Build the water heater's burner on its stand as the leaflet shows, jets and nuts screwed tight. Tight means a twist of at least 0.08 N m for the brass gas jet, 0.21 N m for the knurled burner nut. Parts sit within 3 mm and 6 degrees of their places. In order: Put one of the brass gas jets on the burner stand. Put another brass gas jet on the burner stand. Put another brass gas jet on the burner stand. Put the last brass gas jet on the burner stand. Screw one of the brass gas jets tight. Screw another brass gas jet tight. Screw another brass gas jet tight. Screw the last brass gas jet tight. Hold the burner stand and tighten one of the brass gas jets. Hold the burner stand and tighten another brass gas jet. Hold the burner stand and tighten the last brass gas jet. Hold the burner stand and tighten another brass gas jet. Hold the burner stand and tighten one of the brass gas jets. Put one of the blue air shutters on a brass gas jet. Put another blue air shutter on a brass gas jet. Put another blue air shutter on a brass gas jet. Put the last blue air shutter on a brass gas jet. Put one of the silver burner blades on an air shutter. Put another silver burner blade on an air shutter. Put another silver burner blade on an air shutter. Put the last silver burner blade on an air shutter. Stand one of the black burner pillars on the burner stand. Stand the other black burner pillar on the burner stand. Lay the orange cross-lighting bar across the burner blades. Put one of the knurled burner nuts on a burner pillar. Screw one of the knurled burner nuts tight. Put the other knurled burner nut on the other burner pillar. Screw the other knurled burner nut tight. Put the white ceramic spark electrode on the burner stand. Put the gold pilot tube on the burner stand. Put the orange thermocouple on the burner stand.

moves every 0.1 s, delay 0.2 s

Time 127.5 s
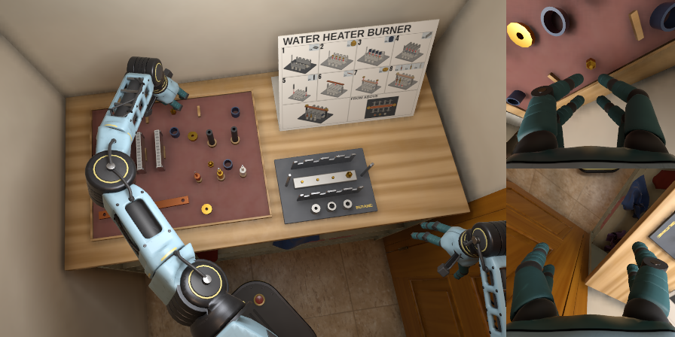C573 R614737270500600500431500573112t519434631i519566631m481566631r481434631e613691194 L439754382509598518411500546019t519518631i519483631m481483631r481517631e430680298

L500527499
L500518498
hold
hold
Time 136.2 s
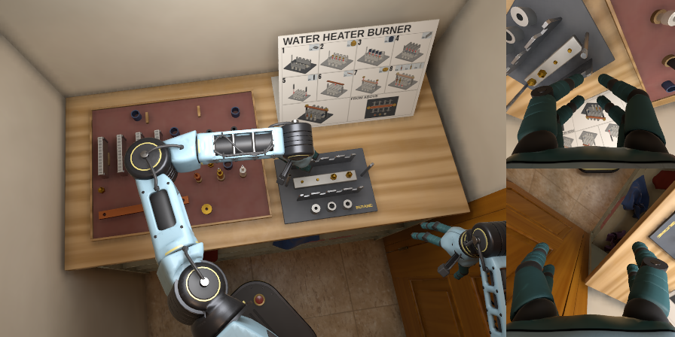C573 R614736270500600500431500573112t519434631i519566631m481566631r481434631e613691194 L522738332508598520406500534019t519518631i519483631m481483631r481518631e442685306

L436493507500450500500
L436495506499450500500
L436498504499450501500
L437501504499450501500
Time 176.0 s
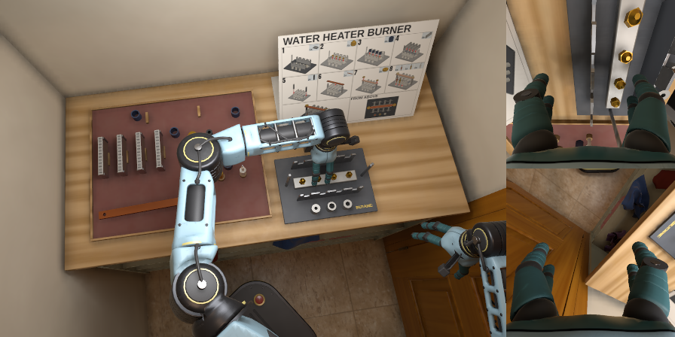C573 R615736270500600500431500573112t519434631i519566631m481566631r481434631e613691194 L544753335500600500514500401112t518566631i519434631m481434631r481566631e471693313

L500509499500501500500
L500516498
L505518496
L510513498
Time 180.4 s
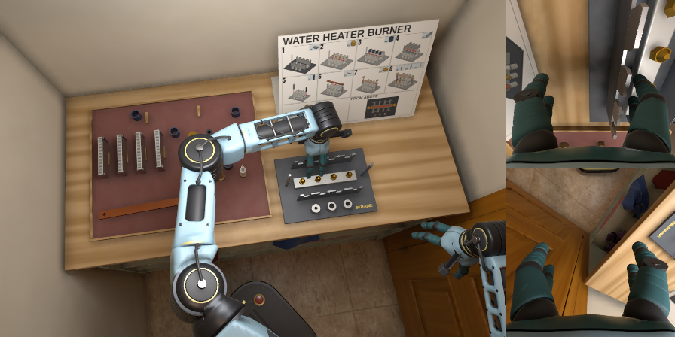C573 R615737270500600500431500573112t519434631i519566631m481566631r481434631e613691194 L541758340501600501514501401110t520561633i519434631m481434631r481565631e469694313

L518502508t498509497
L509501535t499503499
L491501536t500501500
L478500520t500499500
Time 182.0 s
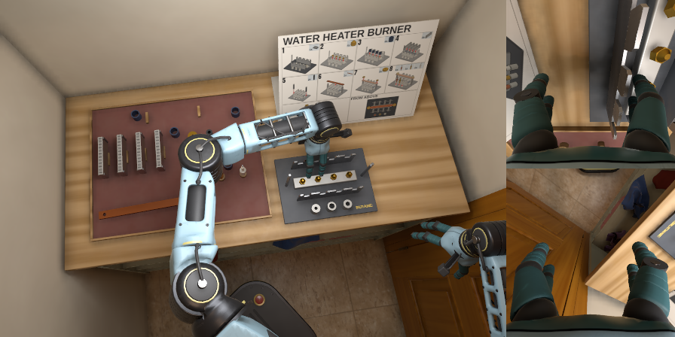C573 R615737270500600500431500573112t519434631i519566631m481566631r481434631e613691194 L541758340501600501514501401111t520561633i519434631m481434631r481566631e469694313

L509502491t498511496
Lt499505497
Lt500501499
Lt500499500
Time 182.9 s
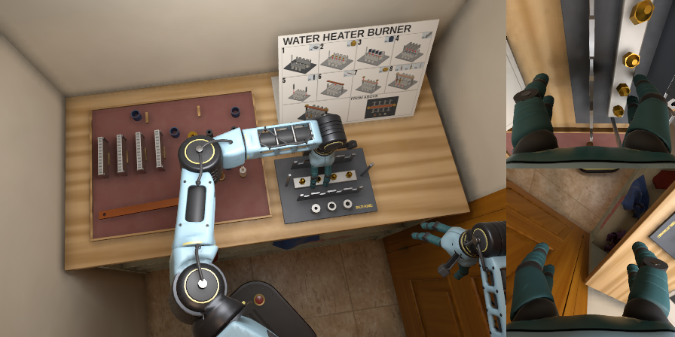C573 R614736270500600500431500573112t519434631i519566631m481566631r481434631e613691194 L544759334500600501513500401112t519567631i519434631m481434631r481566632e471695312

L502500534
L488500535e502495501
L478500520
L480502490r500484507
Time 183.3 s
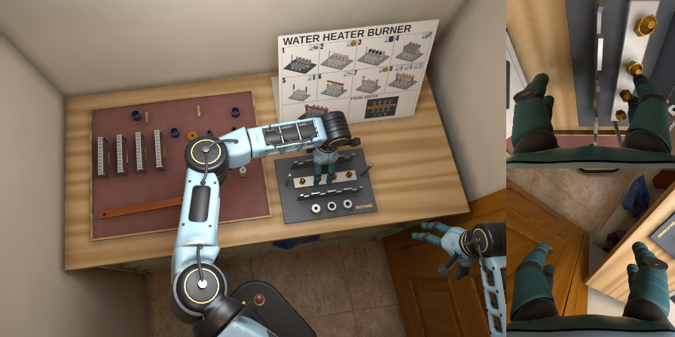C573 R615736270500600500432500573112t519434631i519566631m481566631r481434631e613691194 L546759338500600500513500401112t519567631i519434631m481434631r481573629e474695312

L490502463r500491503
L508500461r500498500
L519501476
L518501509t498507498
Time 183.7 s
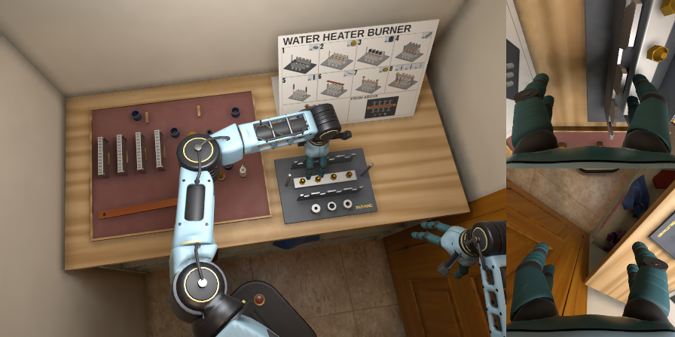C573 R615737270500600500432500573112t519434631i519566631m481566631r481434631e613691194 L541759338501600501514501401109t521559633i519434631m481434631r481564632e469694312

L509501536t499502500r500501500
L491501536
L478500520t500499500r500494503
L480500489r500484508
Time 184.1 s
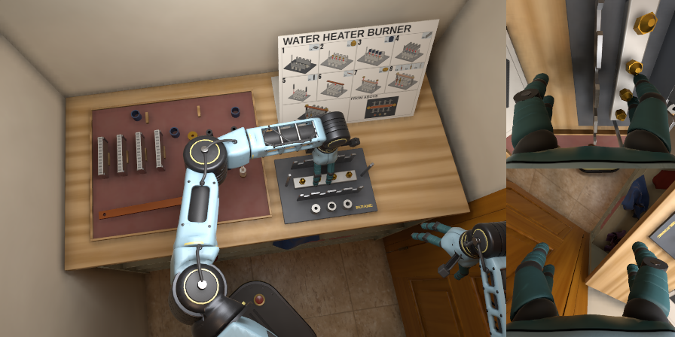C573 R615736270500600500431500573112t519434631i519566631m481566631r481434631e613691194 L545759340500600500513500401112t518567631i519434631m481434631r481577626e475695312

L490501464e478497500
L508500462r500497501e497500500
L520502476r500500499e516502500
L518501508t498509497r500501499e524502500
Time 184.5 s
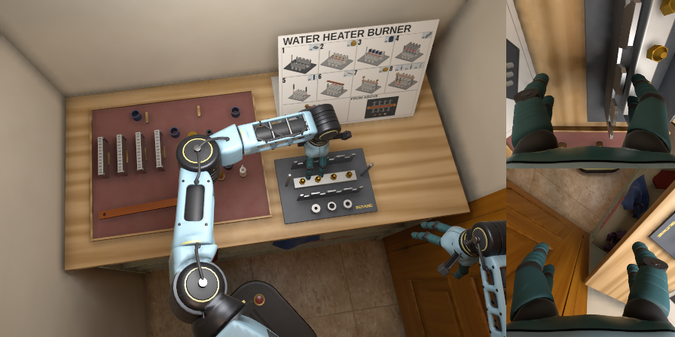C573 R615737270500600500431500573112t519434631i519566631m481566631r481434631e613691194 L541759340501600501514501401111t520561633i519434631m481434631r481566631e469694312

L509501535e523500500
L491501536t500501500r500501500
L478500521t500499501
L480500490r500485508
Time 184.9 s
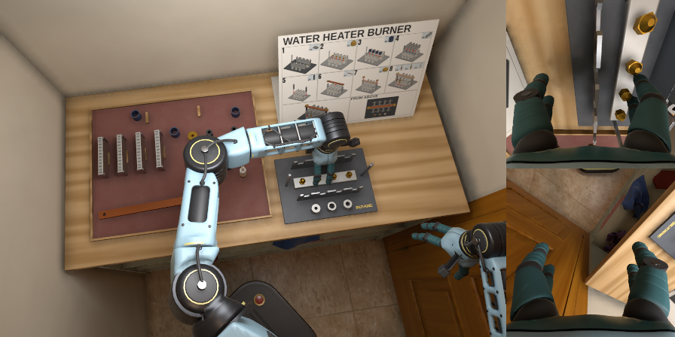C573 R615736270500600500431500573112t519434631i519566631m481566631r481434631e613691194 L546759338500600500513500401112t519567630i519434631m481434631r481571629e474695312

L490501464t500499500r500491504
L508500462r500497501
L520502476
L518501509t498509497
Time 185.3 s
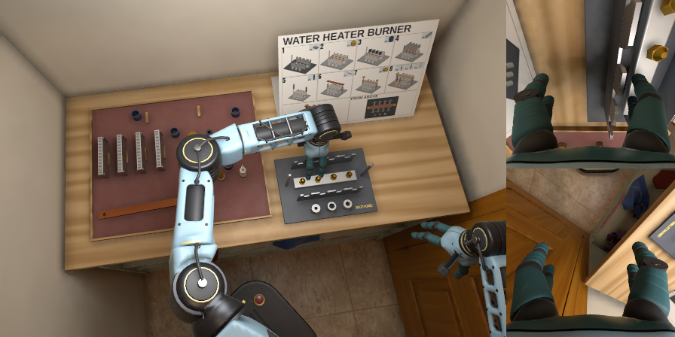C573 R615737270500600500432500573112t519434631i519566631m481566631r481434631e613691194 L541759338501600501514501401107t521557634i519434631m481434631r481565632e469694312

L509501535r500501500
L491501536t500501500
L479500520t500499500
L480500490r500484507
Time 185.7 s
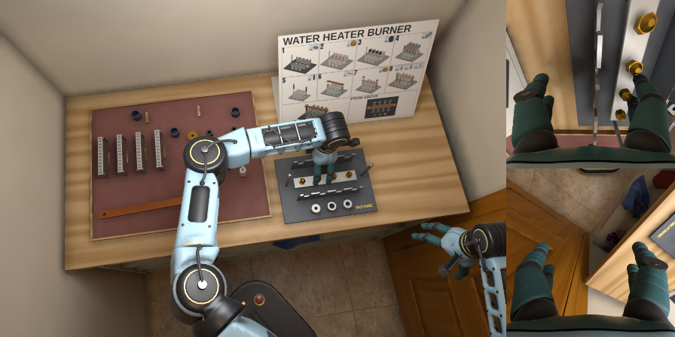C573 R615736270500600500431500573112t519434631i519566631m481566631r481434631e613691194 L546759338500600500513500401112t519567631i519434631m481434631r481572629e474695312

L490501464r500491503e478497500
L508500462r500497501e497499500
L520501476r500501500e516502500
L518502507t498511497e525502500
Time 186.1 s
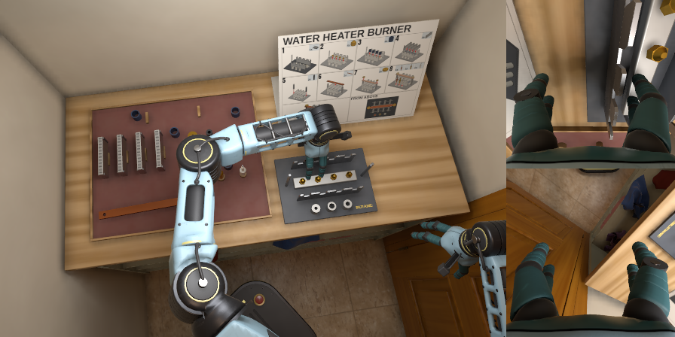C573 R615737270500600500432500573112t519434631i519566631m481566631r481434631e613691194 L541759338501600501514501401107t521557634i519434631m481434631r481565631e469694312

L509501535t499505499
L491501536t499501500
L478500520t500499500
L479500490r500484508
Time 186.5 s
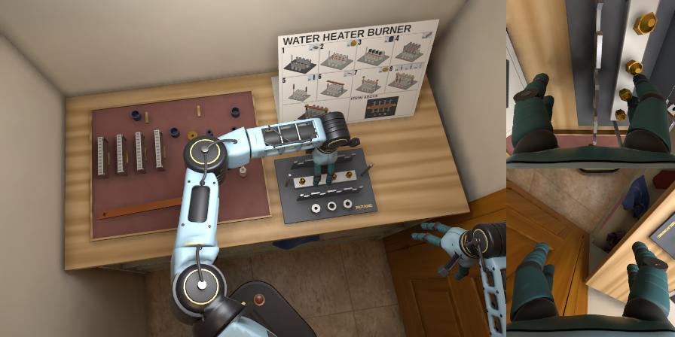C573 R615736270500600500431500573112t519434631i519566631m481566631r481434631e613691194 L546759339500600500513500401112t519568631i519434631m481434631r481577626e475695312

L489501465t500499500
L503500465r500497501
L510502477
L510504489t498517495r500501499
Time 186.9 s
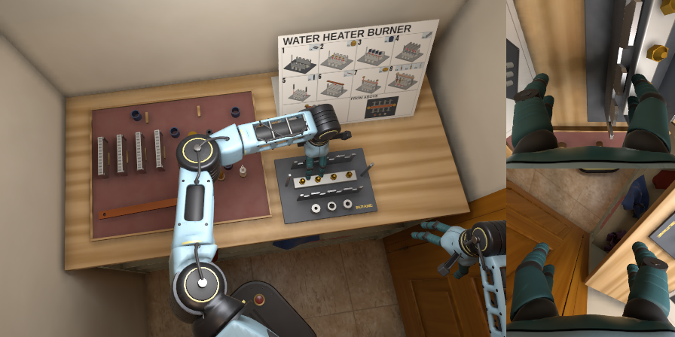C573 R615737270500600500431500573112t519434631i519566631m481566631r481434631e613691194 L541759340501600501514501401110t520560633i519434631m481434631r481566631e469694312

L506501497t498513495
Lt499505498
Lt500499501
Lt501497502
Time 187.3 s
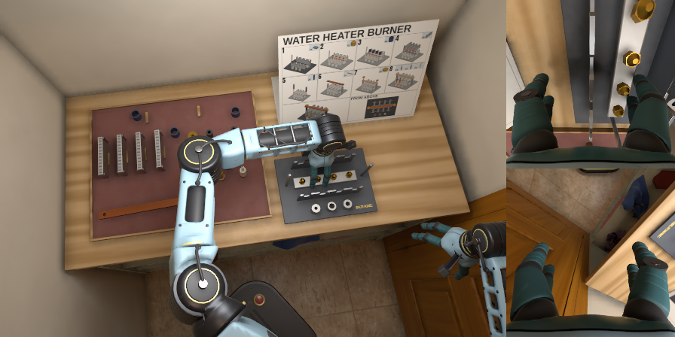C573 R615736270500600500432500573112t519434631i519566631m481566631r481434631e613691194 L543759334500600500514500401112t518568630i519434631m481434631r481566631e470695312

hold
L506495500
L517487502t500499500
L527482503
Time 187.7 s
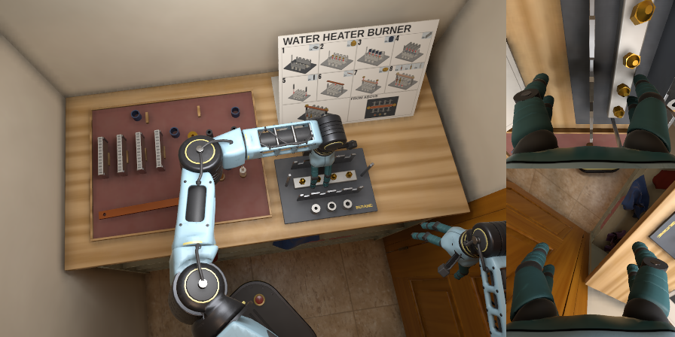C573 R615736270500600500431500573112t519434631i519566631m481566631r481434631e613691194 L544759334500600501513500401112t519567631i519434631m481434631r481566631e471695312

L532483503
L527488502500499501500
hold
L507498500500500500500
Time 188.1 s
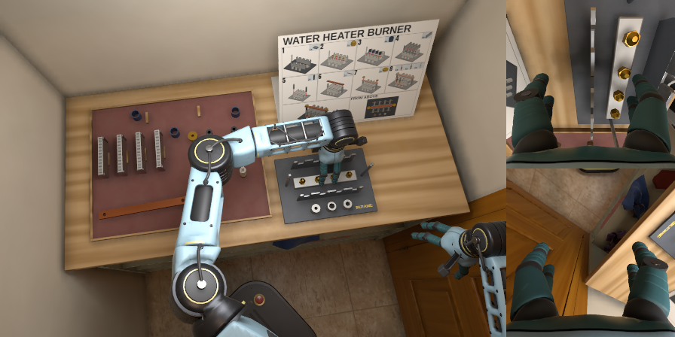C573 R615736270500600500432500573112t519434631i519566631m481566631r481434631e613691194 L551755336500600500513500401112t519566631i519434631m481434631r481566631e478694312

hold
hold
hold
L499509499
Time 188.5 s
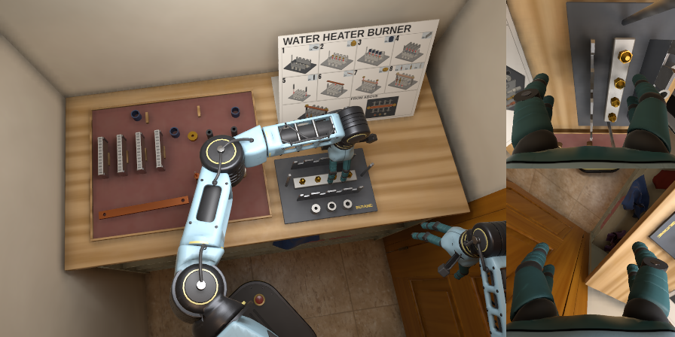C573 R614736270500600500431500573112t519434631i519566631m481566631r481434631e613691194 L555753336500600500514500401112t519566631i519434631m481434631r481566631e482694312

L499516499e500503499
L504518496e505504498
L509514498e512501498
L509508515e518500497
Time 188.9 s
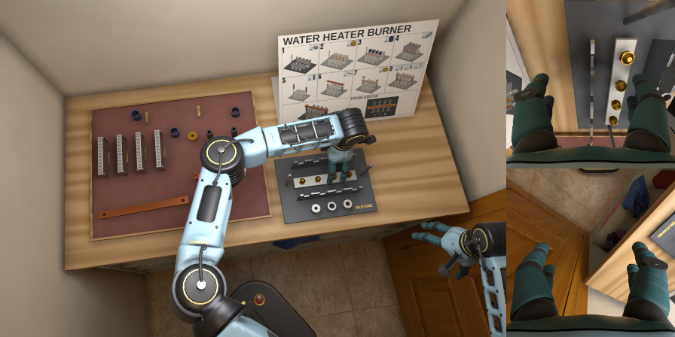C573 R615736270500600500432500573112t519434631i519566631m481566631r481434631e613691194 L555756336500600500513500401112t519566631i519434631m481434631r481566631e482695312

L502503534
L488501535
L477500520501499499500r500493503
L479502490r500484508
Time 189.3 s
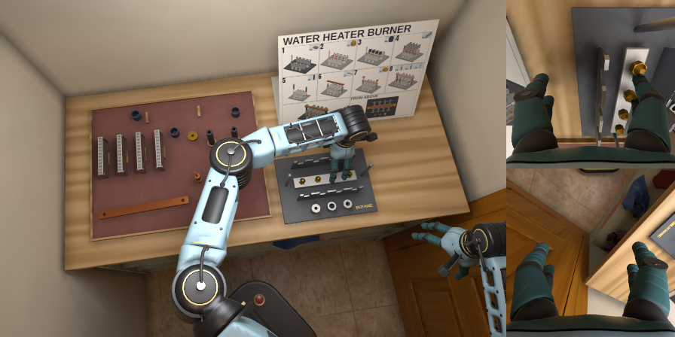C573 R615736270500600500432500573112t519434631i519566631m481566631r481434631e613691194 L556758343500600499513499401112t519566631i519434631m481434631r481579625e487695311

L490502464r500492504
L508500462r500498501
L520501476
L518501508t498509497
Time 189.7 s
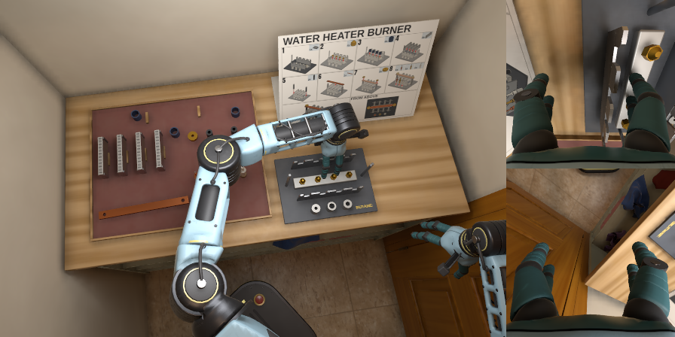C573 R615737271500600500432500573112t519434631i519566631m481566631r481434631e613691194 L552758340501600501515500401108t521558634i519434631m481434631r481565632e481695312

L509500535t499503499
L490501536t500501500r500501500
L478500521t500499500r500494503
L480501490r500483508
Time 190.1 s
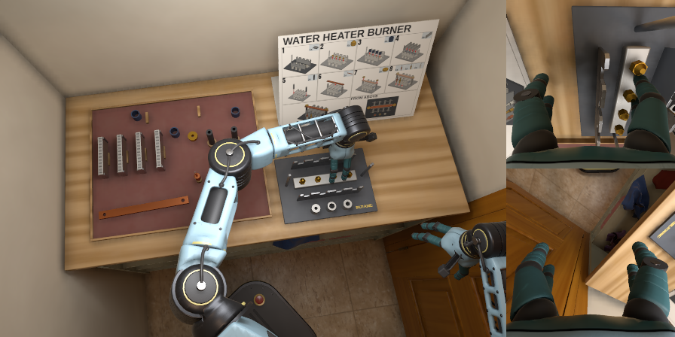C573 R615736270500600500431500573112t519434631i519566631m481566631r481434631e613691194 L557759341500600499514499401112t518567631i519434631m481434631r481577626e486696311

L490501464r500491504e476499504
L508499462r500497501
L519501476r500501500
L518501508t498509497
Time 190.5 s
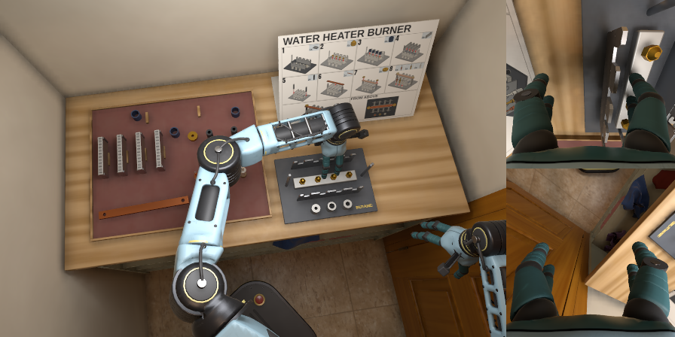C573 R615737271500600500432500573112t519434631i519566631m481566631r481434631e613691194 L552758340501600501515500401108t521558633i519434631m481434631r481565632e481695312

L509501535t499503499
L491501536t500501500
L478500521t500499500r500494502
L480500490r500484507
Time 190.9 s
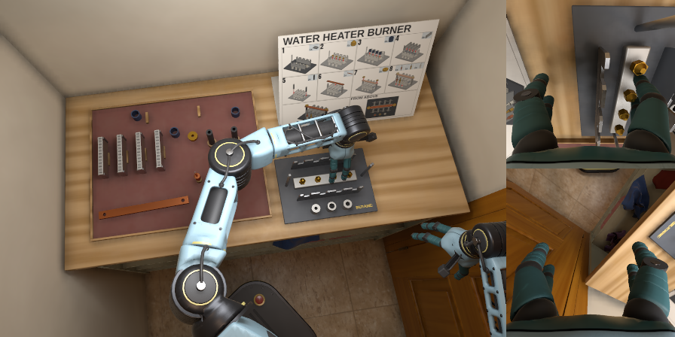C573 R614736270500600500431500573112t519434631i519566631m481566631r481434631e613691194 L556759341500600499514499401112t518567631i519434631m481434631r481577626e486695311

L490501464
L508500462r500497501
L520501476
L518501508t498510497r500501500
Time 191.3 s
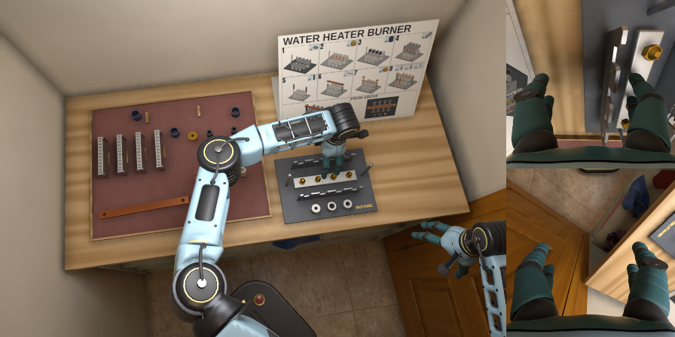C573 R615737270500600500432500573112t519434631i519566631m481566631r481434631e613691194 L553758338501600500515500401108t521558633i519434631m481434631r481565631e480696312

L509500535t499503499
L491501536t500501500e506494500
L478500521t500499501
L479501490r500484508
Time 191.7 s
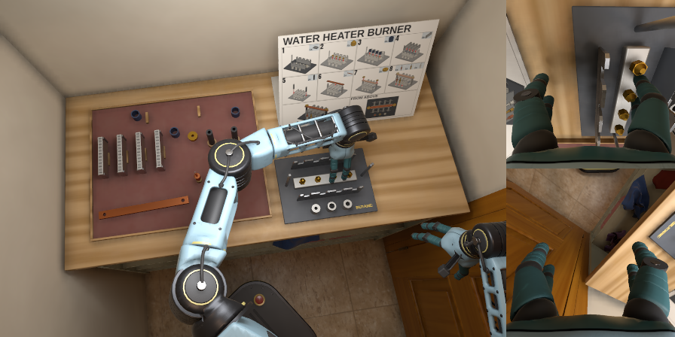C573 R614736270500600500431500573112t519434631i519566631m481566631r481434631e613691194 L556759343500600499514499401112t519567630i519434631m481434631r481580624e487696311

L490501464r500491504
L508500462r500497501
L520502476t499505498
L518502509t498509497r500501500
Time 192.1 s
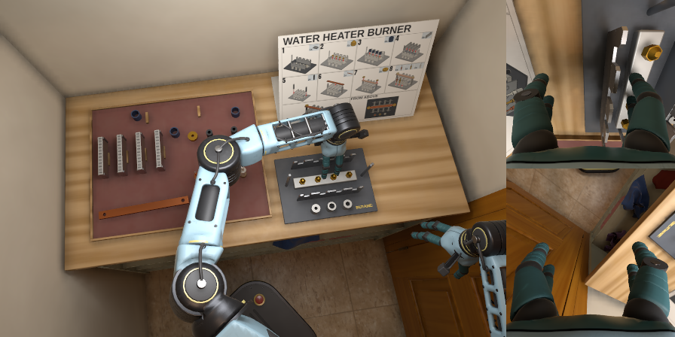C573 R615737270500600500432500573112t519434631i519566631m481566631r481434631e613691194 L553758338501600500515500401109t521559634i519434631m481434631r481565632e480695312

L509501535t499503499
L490501536t499500500r500501500
L478500520t500499500r500493502
L479500490r500483508
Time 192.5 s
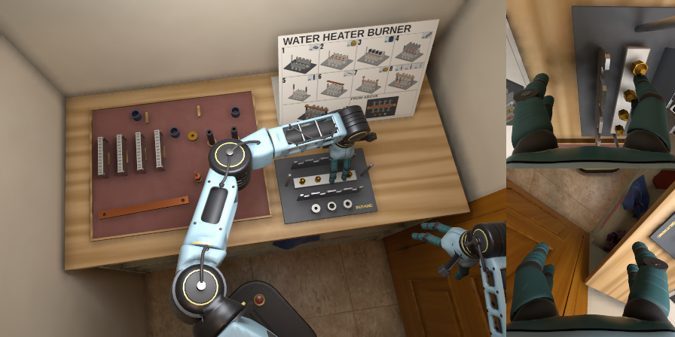C573 R615736270500600500431500573112t519434631i519566631m481566631r481434631e613691194 L556759343500600499514499401112t518567631i519434631m481434631r481580624e487696311

L490501464r500491504e475499504
L508500462r500498501
L520502476
L518501508t498509497
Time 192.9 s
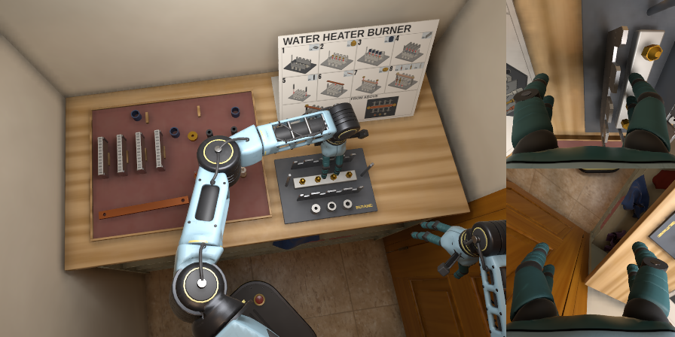C573 R615737270500600500432500573112t519434631i519566631m481566631r481434631e613691194 L553759338501600500515500401109t521559633i519434631m481434631r481565632e480695312

L509500535t499502499
L491501536
L478500521
L480500490r500484507
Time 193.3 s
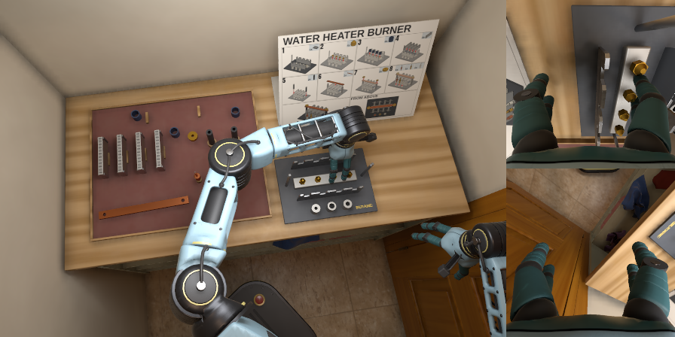C573 R614736270500600500431500573112t519434631i519566631m481566631r481434631e613691194 L556759342500600499514499401112t518566631i519434631m481434631r481579625e487695311

L490501464r500491504
L508499462r500498501
L520502476
L518501509t498510497
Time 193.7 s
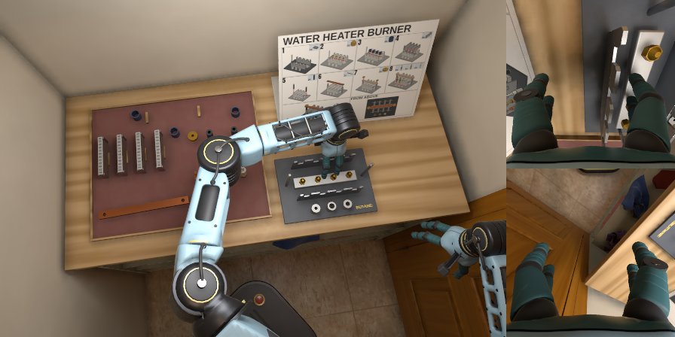C573 R615737270500600500432500573112t519434631i519566631m481566631r481434631e613691194 L553759338501600500515500401108t520558633i519434631m481434631r481565632e480696312

L509500535t499503499
L490501536t500500501
L478500520t500499501e485495504
L479502489r500484507e474497506
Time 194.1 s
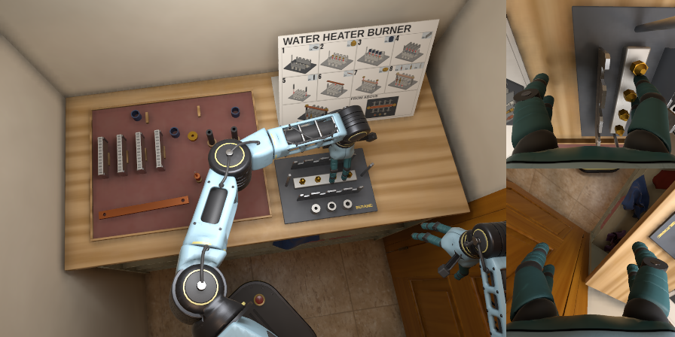C573 R615736270500600500431500573112t519434631i519566631m481566631r481434631e613691194 L557759341500600499514499401112t518567631i519434631m481434631r481577626e487696311

L489501465r500491504
L502500465r500498501
L509502478t499505498
L508502491t498509496
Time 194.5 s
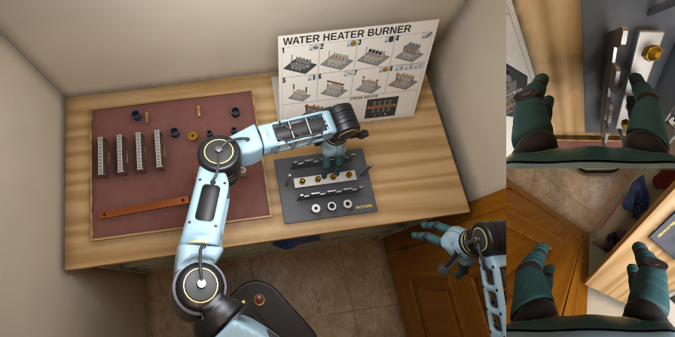C573 R615737270500600500432500573112t519434631i519566631m481566631r481434631e613691194 L552758338501600500515500401108t521559634i519434631m481434631r481565632e480695312

L506500499
Lt500500499
Lt500499500
hold
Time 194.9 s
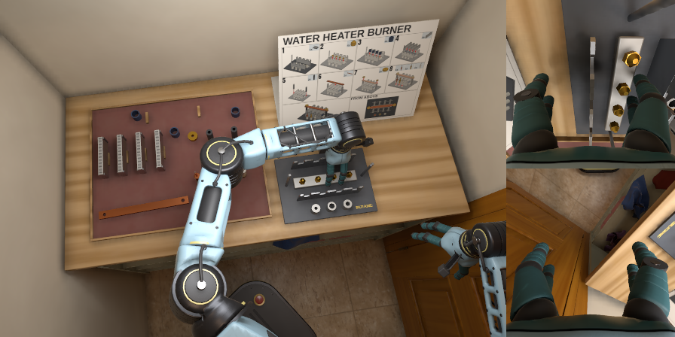C573 R615736270500600500431500573112t519434631i519566631m481566631r481434631e613691194 L555759336500600500514500401112t519567630i519434631m481434631r481566631e482696312

hold
L505501497
L510501498
L509501515
L502500534
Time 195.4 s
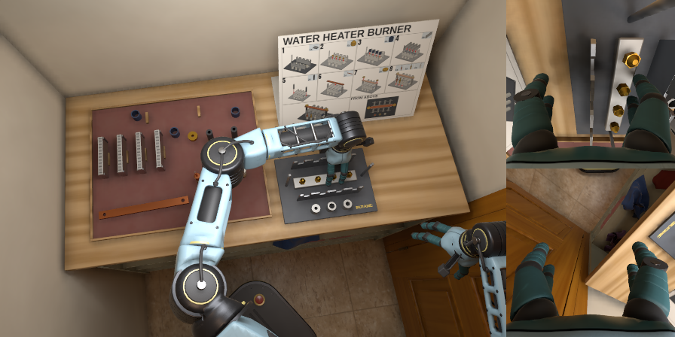C573 R614736270500600500431500573112t519434631i519566631m481566631r481434631e613691194 L555759336500600500514500401112t519566631i519434631m481434631r481566631e484696312

L488500535
L477500520
L480502489r500484507
L490502464r500492503
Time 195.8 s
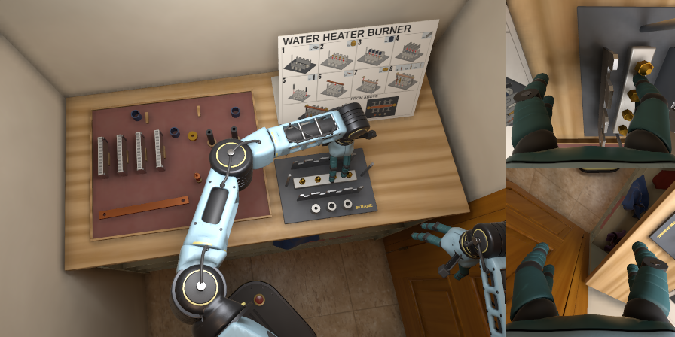C573 R615736270500600500431500573112t519434631i519566631m481566631r481434631e613691194 L555758344500600499514499401112t519566631i519434631m481434631r481576626e486695311

L508500462r500498501e497499501
L520501477e517501497
L518501508t498510497e527498496
L509500535t499503499
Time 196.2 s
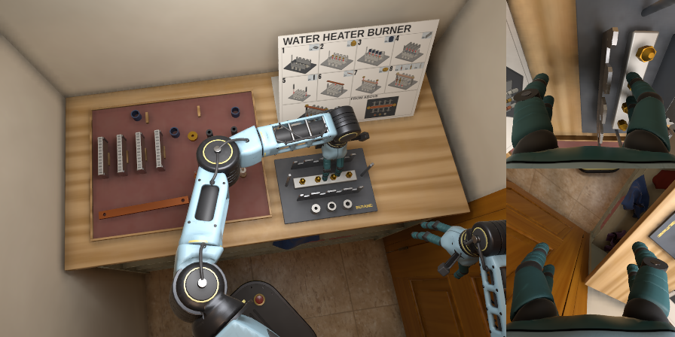C573 R615737270500600500432500573112t519434631i519566631m481566631r481434631e613691194 L553759336500600500515500401112t520562632i519434631m481434631r481565631e482696312

L490501536
L478500521
L479501489t500499501r500484508
L490501464r500491504
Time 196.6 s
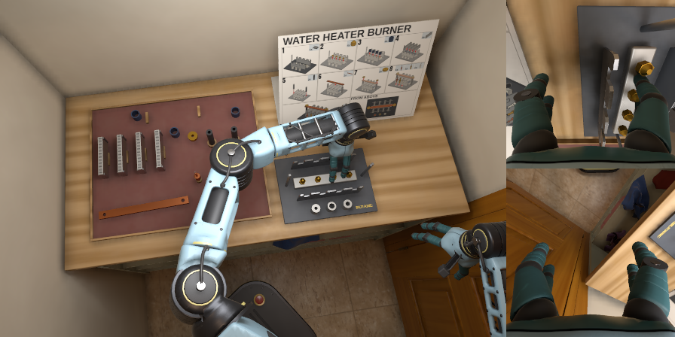C573 R615736270500600500431500573112t519434631i519566631m481566631r481434631e613691194 L555759344500600499514499401112t519567630i519434631m481434631r481577626e486695311

L508500462r500497501
L520502477t499505498r500500499
L518501509t498509497r500501499
L509500535t499504498
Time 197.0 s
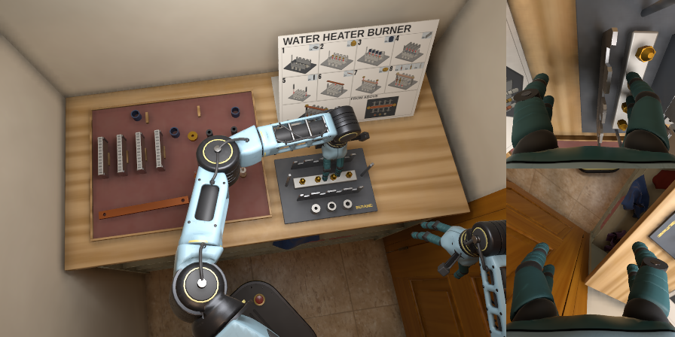C573 R615737270500600500432500573112t519434631i519566631m481566631r481434631e613691194 L553759338501600500515500401109t521559634i519434631m481434631r481565632e480696312

L491501536t499500500r500501500
L478500520t500499500r500494503
L479502489r500484508e473496506
L489501464r500491504e476499505
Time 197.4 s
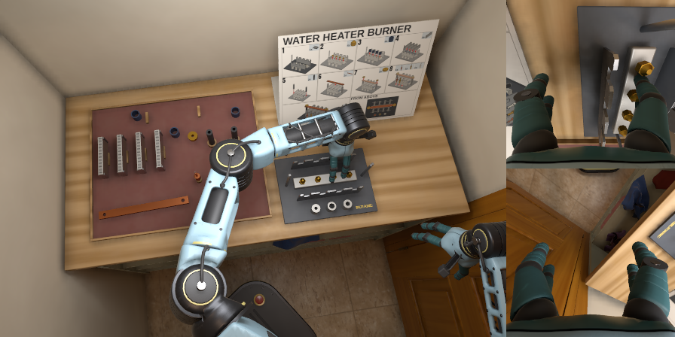C573 R615736270500600500431500573112t519434631i519566631m481566631r481434631e613691194 L555759344500600499514499401112t518567631i519434631m481434631r481577626e486696311

L508500462r500497501
L519501477r500501500
L518501509t498508497
L509500535t499502499
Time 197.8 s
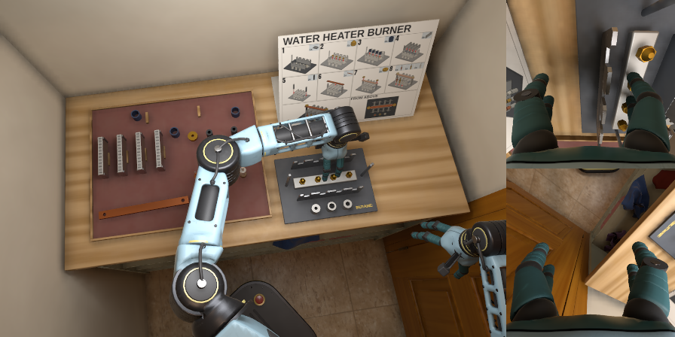C573 R615737270500600500432500573112t519434631i519566631m481566631r481434631e613691194 L553759338501600501515500401110t520560633i519434631m481434631r481565632e480695312

L491501536
L478500520t500499501r500494502
L479501490r500484507
L490501464
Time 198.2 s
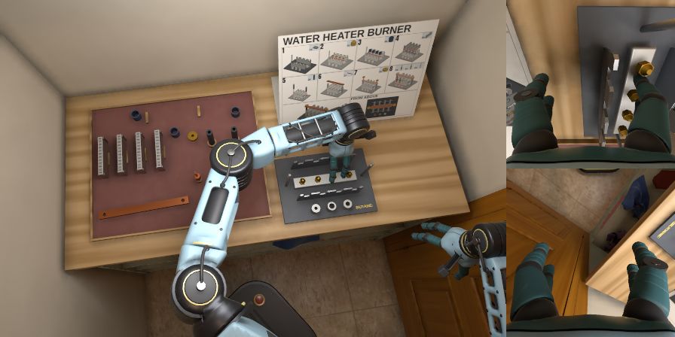C573 R615736270500600500431500573112t519434631i519566631m481566631r481434631e613691194 L555759344500600499514499401112t518567631i519434631m481434631r481578626e486695311

L508500462r500497501
L520502477t499505498
L518501509t498509497r500501500
L509500535t499505498e527495496
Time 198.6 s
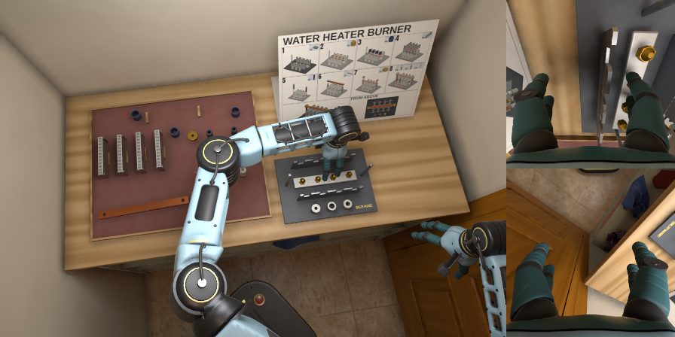C573 R615737270500600500432500573112t519434631i519566631m481566631r481434631e613691194 L553759338501600500515500401109t521559634i519434631m481434631r481565631e480696312

L491501536t499501499e507494500
L478500521t500499500
L479501490r500484507
L490501464r500491504
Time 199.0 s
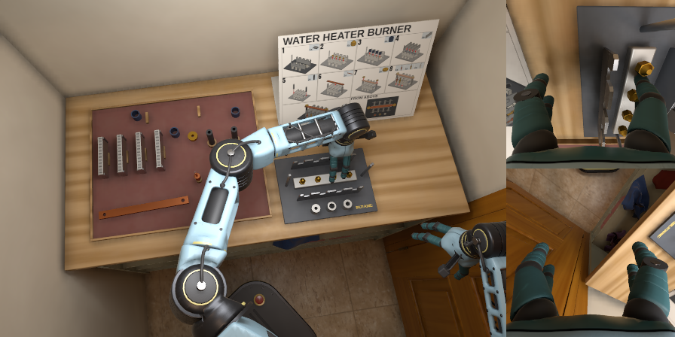C573 R615736270500600500431500573112t519434631i519566631m481566631r481434631e613691194 L555759344500600499514499401112t518568630i519434631m481434631r481577626e486695311

L508500462t500499500r500498501
L520502476
L518501509t498508497
L509500535t499503499
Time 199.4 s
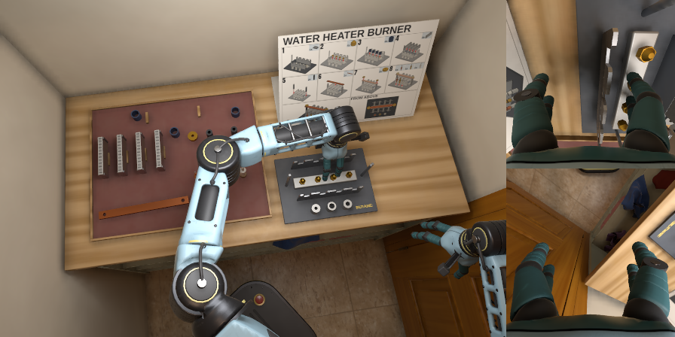C573 R615737270500600500432500573112t519434631i519566631m481566631r481434631e613691194 L553759338501600500515500401109t520560633i519434631m481434631r481565632e480696312

L490501536t500501500
L478500521t500499501
L479501490r500484508
L490501464r500491504e475499504
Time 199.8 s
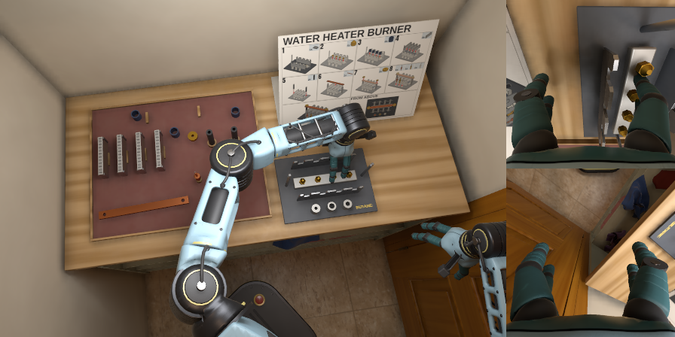C573 R615736270500600500431500573112t519434631i519566631m481566631r481434631e613691194 L556759342500600499514499401112t518567630i519434631m481434631r481579625e487696311

L508500462r500497501
L520502476t499506498
L519504506t498516495r500501499
L509501534t499508496
